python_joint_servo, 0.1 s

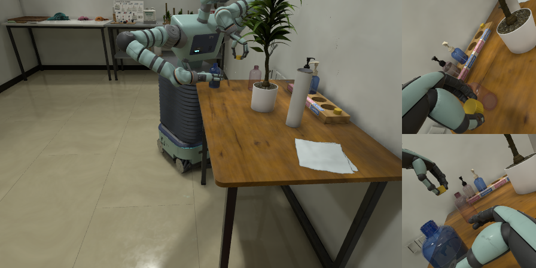R joints 71 92 -74 117 0 45 128, 461 -156 804, -49 85 -21, 87 50 0, 81, tips 13 -7 104, 18 88 105, 4 86 105. L joints 148 31 -96 99 134 -117 169, 512 -35 895, 0 0 -100, -80 -60 0, 22, tips 13 -22 104, 20 -56 105, 5 -58 105. Torso joints 69. Base. Camera 1462 -927 1180, -71 50 -49, 57 82 2
right.servo_j([1.246, 1.599, -1.291, 2.037, 0.001, 0.782, 2.233])
right.gripper.move(0.081)
right.move_thumb(0.013, -0.007, 0.104)
right.move_index(0.018, 0.088, 0.105)
right.move_middle(0.004, 0.086, 0.105)
left.servo_j([2.578, 0.533, -1.680, 1.726, 2.347, -2.033, 2.943])
left.gripper.move(0.022)
left.move_thumb(0.013, -0.022, 0.104)
left.move_index(0.020, -0.056, 0.105)
left.move_middle(0.005, -0.058, 0.105)
torso.move(0.069)
base.move(0.000, 0.000, 0.000)

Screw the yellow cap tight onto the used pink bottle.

right.servo_j([1.307, 1.509, -1.298, 1.909, -0.033, 0.788, 2.307])
right.move_thumb(0.013, -0.008, 0.104)
right.move_index(0.018, 0.085, 0.106)
left.servo_j([2.570, 0.557, -1.704, 1.709, 2.349, -2.036, 2.938])
left.gripper.move(0.007)
left.move_thumb(0.013, -0.035, 0.100)
left.move_index(0.019, -0.052, 0.104)
left.move_middle(0.005, -0.051, 0.103)
